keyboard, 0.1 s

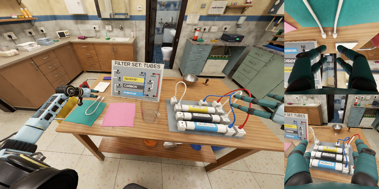R 420 253 252, -5 37 93, 100 0 5, 112, tips 18 -67 131, 19 66 131, -19 66 131, -19 -66 131. L -367 477 558, 22 67 71, -95 0 30, 25, tips 19 21 131, 19 -20 131, -19 -21 131, -19 21 131. Base. Head 17 41. Camera 563, 0 66 75, 100 0 0

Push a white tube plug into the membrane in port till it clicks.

L> a1 f4 w4 q1
